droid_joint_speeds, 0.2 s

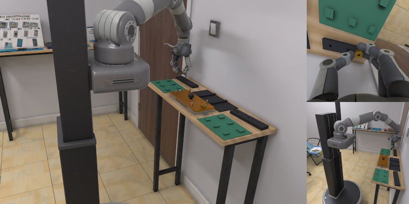R joints -43 69 10 53 -29 63 -75, 579 549 924, 7 6 -100, -34 94 3, 22, tips 0 -21 174, 30 7 174, 0 24 179, -30 104 172. Torso joints 885. Base. Camera -132 -935 1427, 31 86 -40, 95 -32 3

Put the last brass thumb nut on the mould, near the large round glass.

[0.40, -0.47, 0.33, 1.03, -0.06, -0.52, -0.92, 0.96, 0.000, 0.000, 0.000, 0.000, 0.000, 0.000, 0.000, 0.000, 0.000, 0.000, -0.009, 0.004, 0.000, 0.000, 0.000, 0.00]
